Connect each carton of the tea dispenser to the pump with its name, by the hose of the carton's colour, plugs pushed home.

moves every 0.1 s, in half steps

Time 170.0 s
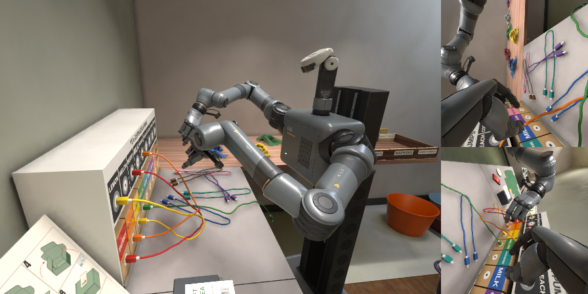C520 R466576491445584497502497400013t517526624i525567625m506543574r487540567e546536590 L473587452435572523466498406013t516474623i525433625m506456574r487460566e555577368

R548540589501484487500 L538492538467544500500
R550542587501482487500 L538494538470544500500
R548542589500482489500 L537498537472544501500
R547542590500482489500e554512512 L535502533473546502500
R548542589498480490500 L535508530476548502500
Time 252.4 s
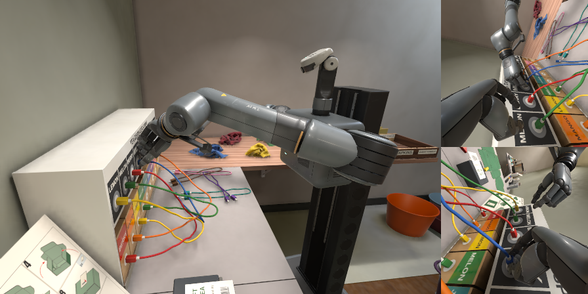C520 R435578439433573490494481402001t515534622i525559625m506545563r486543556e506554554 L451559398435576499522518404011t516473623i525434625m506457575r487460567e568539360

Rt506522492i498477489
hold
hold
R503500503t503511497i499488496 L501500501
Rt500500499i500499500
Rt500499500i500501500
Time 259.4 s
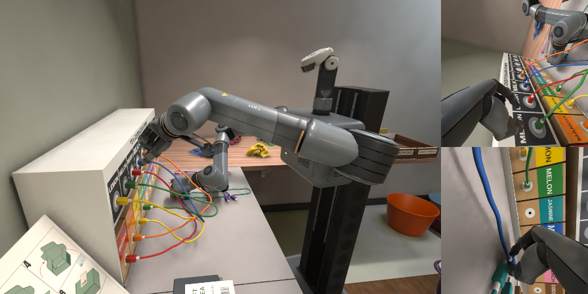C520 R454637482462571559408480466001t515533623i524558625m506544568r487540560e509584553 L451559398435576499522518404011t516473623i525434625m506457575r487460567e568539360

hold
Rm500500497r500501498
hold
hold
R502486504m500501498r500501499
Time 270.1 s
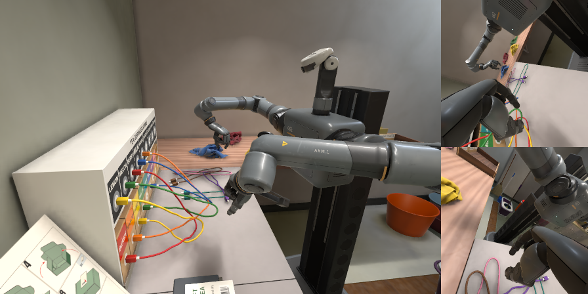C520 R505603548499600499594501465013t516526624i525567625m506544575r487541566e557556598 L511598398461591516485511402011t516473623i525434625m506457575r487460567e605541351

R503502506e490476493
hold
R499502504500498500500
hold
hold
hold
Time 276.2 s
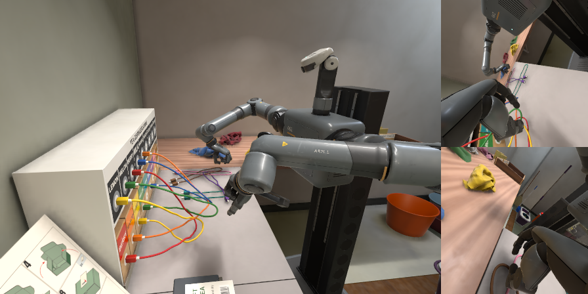C520 R507633556500600500600500494007t517529608i525562609m506543575r487541566e553560597 L511598398461591516485511402011t516473623i525434625m506457575r487460567e605541351

R497522503t500501500i500501500m500501500r500500501
R499538501t500500499i500499500r500500501
R499540501t500503499i500497499m500500498r500500498
R499536501t499500500i500499500m500499500r500499500
R499528501t500500501i500502501m500500501r500500501
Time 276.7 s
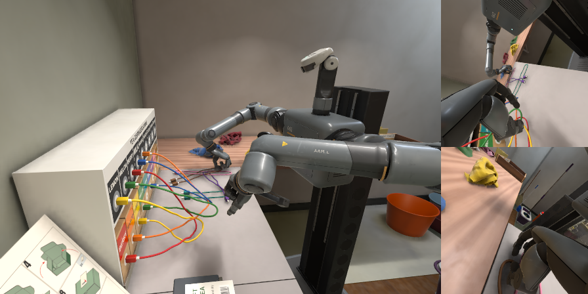C520 R507641556500600500600500494004t517531607i525559608m506543574r487540566e553566597 L511598398461591516485511402011t516473623i525434625m506457575r487460567e605541351

R499522501r500500501
R499514501
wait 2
Ri500501500
hold
Rt499500501
hold
Ri500501501
Rt500502501i500498501
Rt500504500i500495500
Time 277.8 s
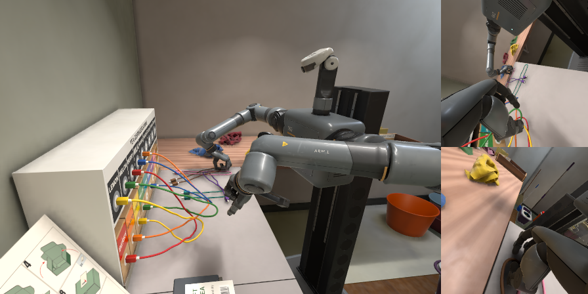C520 R506642556500600500600500494005t517531607i525562609m506544575r487540567e553568597 L511598398461591516485511402011t516473623i525434625m506457575r487460567e605541351

hold
Rt500503500i500495500
Rt500502500i500495500
Rt500502500i500495500
Rt500503500i500495500
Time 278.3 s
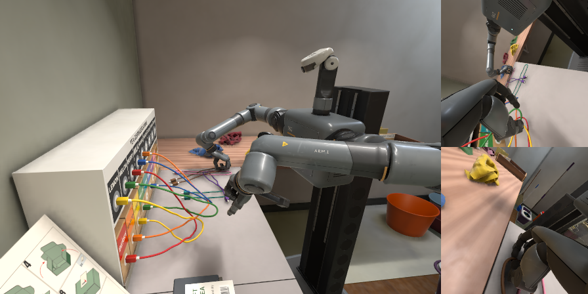C520 R507643556500600500600500494000t517535607i525555609m506544575r487540567e553568597 L511598398461591516485511402011t516473623i525434625m506457575r487460567e605541351

Rt500504500i500495500
Rt500499500i500497500
Rt500503499i500497498m500500499
Rt500505498i499495497m500500497r500500497
hold
Rm500500497r500500497
Rm500500497r500500497
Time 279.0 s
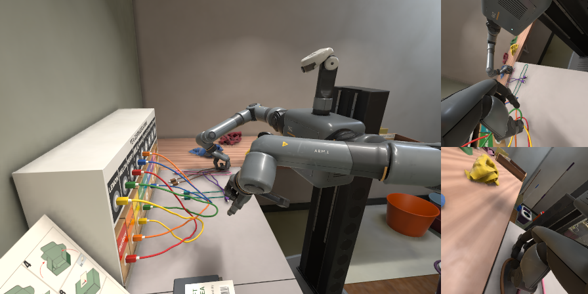C520 R507642556500600500600500494000t518535608i524552609m506544572r487540564e553568597 L511598398461591516485511402011t516473623i525434625m506457575r487460567e605541351

Rm500500497r500500497
Rm500500497r500500497
Rm500500497r500500497
Rm500500497r500501498
Rm500500497
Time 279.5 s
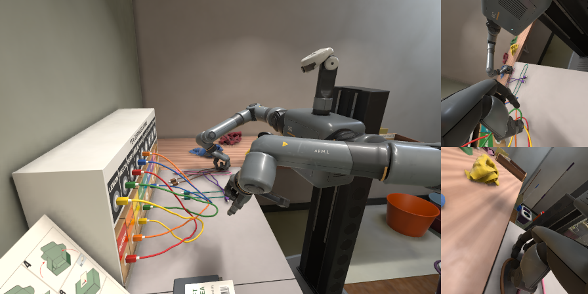C520 R507642556500600500600500494000t518535608i524552609m506544567r487541559e553568597 L511598398461591516485511402011t516473623i525434625m506457575r487460567e605541351

Rr500501499
Rr500501499
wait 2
R497496503
R497484503
R497472503
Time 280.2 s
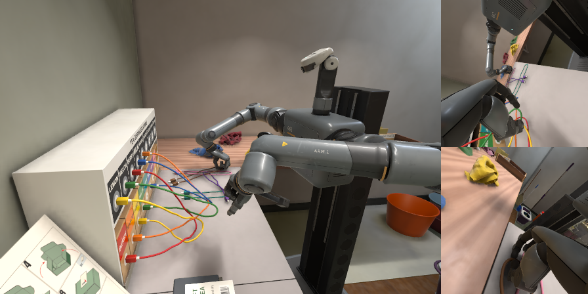C520 R506641556500600500600500494000t518536608i524552609m506544565r487542558e553567597 L511598398461591516485511402011t516473623i525434625m506457575r487460567e605541351

R496464502
R488452495e490468496
R478438491e483456492
R469422490e476458488
R464410486499502499500e474466487
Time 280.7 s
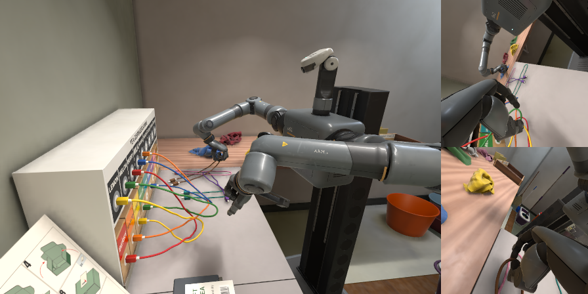C520 R502625554500600500600500494000t518536608i524552609m506544565r487542558e550557596 L511598398461591516485511402011t516473623i525434625m506457575r487460567e605542351

R461402483500510500500e476476488
R464402483500518500500e474480487
R467408486499520499500e476488488
R470414486499518499500e473484485
R474428487499516499500e472472483
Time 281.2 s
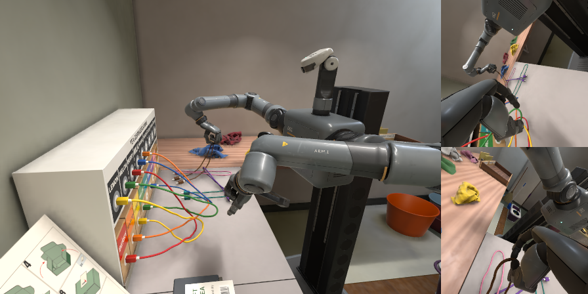C520 R494601550500600500598500482000t518536608i524552609m506544565r487542558e545551593 L511598398461591516486511402011t516473623i525434625m506457575r487460567e605541351

R478444491500512500500e480464484
R481454494500510500500e480468484
R483456492500510500500e481466482
R483456492500510500500e484464482
R483456492500510500500e487462482
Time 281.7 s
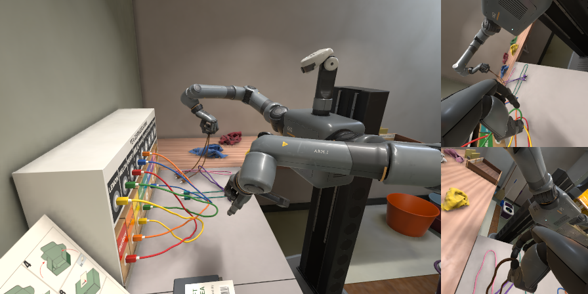C520 R489585547500600500595500470000t518536608i524552609m506544565r487542558e542541590 L511598398461591516485511402011t516473623i525434625m506457575r487460567e605541351

R483458495499510501500e487462482
R484458496499510501500e488460481
R486458495500508500500e488458478
R484448496496514502500e495462482
R486434498487520505500e504470490
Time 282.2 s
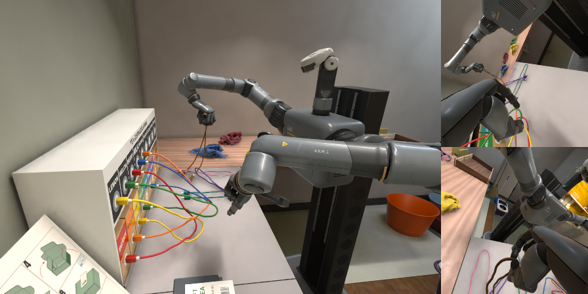C520 R485572545500600499592500460000t518536608i524552609m506544565r487542558e541532586 L511598398461591516486511402011t516473623i525434625m506457575r487460567e605541351

R490428502480524506500e513480498
R495430506475526507500
R496430507473528508500
R497430506473526508500
R497438506475524507500
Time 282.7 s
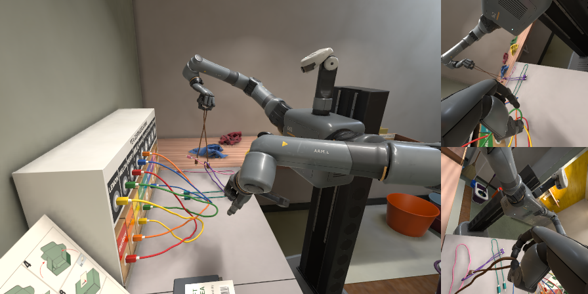C520 R484552544490597478580495440000t518536608i524552609m506544565r487542558e547531588 L511598398461591516485511402011t516473623i525434625m506457575r487460567e605541351

R499446504478522506500
R499464504485514505500
hold
R496500504
hold
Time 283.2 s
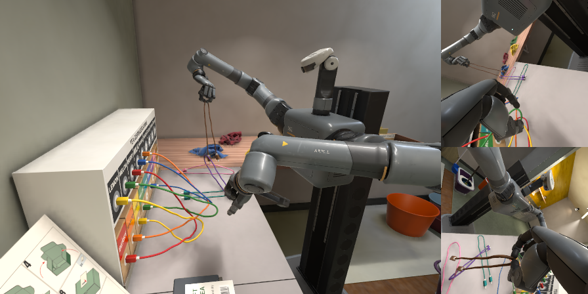C520 R484544545484594469573490433000t518536608i524552610m506544565r487542558e550532590 L511598398461591516485511402011t516473623i525434625m506457575r487460567e605541351

hold
hold
hold
hold
R496504502500502500500
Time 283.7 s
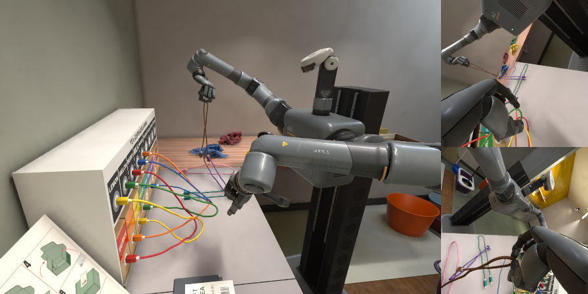C520 R484544545484594469574490433000t518536608i524552610m506544565r487542558e550532590 L511598398461591516485511402011t516473623i525434625m506457575r487460567e605541351

R493504502
R494502503500500500500
hold
hold
hold
